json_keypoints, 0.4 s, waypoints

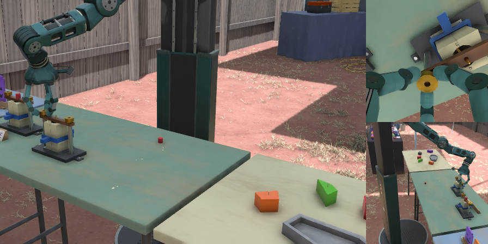R 461 -281 131, -1 0 -100, 96 27 -1, 23, tips 0 -18 151, 16 9 153, -21 12 153. Base. Camera 1579 560 555, -90 -30 -32, -33 95 2
{"arm": {"points": [462.3, -281.0, 250.9, 439.9, -286.5, 131.1, 481.6, -274.9, 130.6], "thumb": [0.0, -17.9, 151.4], "index": [15.6, 9.0, 153.0], "middle": [-20.7, 11.9, 152.6]}, "base": [0.0, 0.0, 0.000]}

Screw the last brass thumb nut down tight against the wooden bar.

{"arm": {"points": [464.1, -283.1, 251.2, 436.8, -289.9, 131.3, 490.6, -275.8, 131.2], "thumb": [0.0, -24.5, 151.7], "index": [23.2, 13.9, 151.4], "middle": [-25.3, 15.3, 151.7]}, "base": [0.2, 0.0, 0.000]}
